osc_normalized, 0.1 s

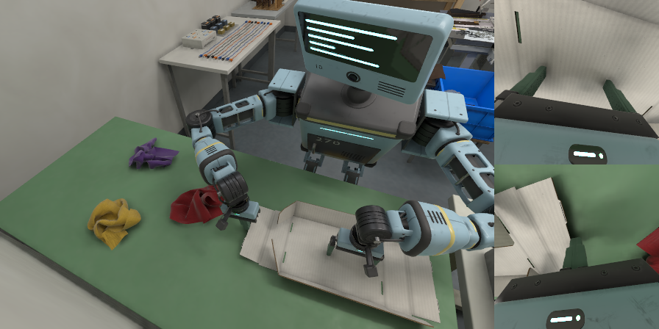R 518 -227 27, -1 15 -99, 7 -99 -15, 0. L 491 106 15, 0 0 -100, 8 -100 0, 109. Base. Camera 855 -37 751, -61 -31 -73, -40 91 -5

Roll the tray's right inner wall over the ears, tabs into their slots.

[-0.001, 0.009, 0.019, 0.077, 0.006, -0.001, 1.00, 0.000, 0.000, 0.000, 0.000, 0.000, 0.000, -0.99, 0.000, 0.000, 0.000]
